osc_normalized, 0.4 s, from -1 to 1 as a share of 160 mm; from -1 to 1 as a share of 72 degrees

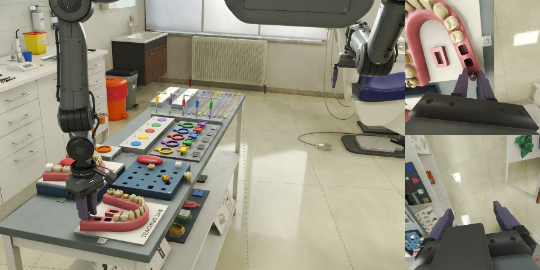R 605 -213 305, 0 0 -100, 0 -100 0, 94. L -140 514 52, 0 0 -100, -95 33 0, 23. Base. Camera -1032 -28 690, 91 22 -37, 24 -97 3

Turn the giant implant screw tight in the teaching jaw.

[0.000, 0.000, 0.000, 0.000, 0.000, 0.000, -1.00, -0.003, -0.001, 0.000, -0.001, 0.003, 0.002, 0.67, 0.000, 0.000, 0.000]
